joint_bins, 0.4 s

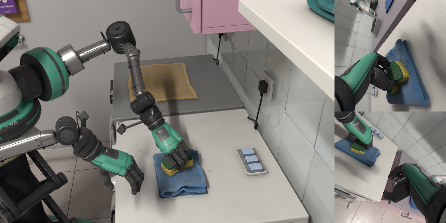R joints 108 23 -87 81 -95 61 -161, 605 37 146, 1 0 -100, 74 67 1, 44, tips 15 17 124, 21 76 125, 4 76 126, -13 77 122, -28 79 109. L joints -43 123 41 108 63 -40 29, 594 278 50, 20 33 -92, -87 49 -1, 33, tips 16 -15 125, 21 -66 126, 3 -61 126, -13 -58 122, -28 -58 109. Torso joints 197. Camera 1142 -403 786, -55 65 -53, 78 62 -5

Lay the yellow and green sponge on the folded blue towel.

128 128 128 128 128 128 128 118 128 128 128 128 128 128 128 128 128 128 128 128 128 128 128 128 128 128 128 128 128 128 193 128 147 128 128 103 129 128 104 129 128 101 129 127 102 127 128
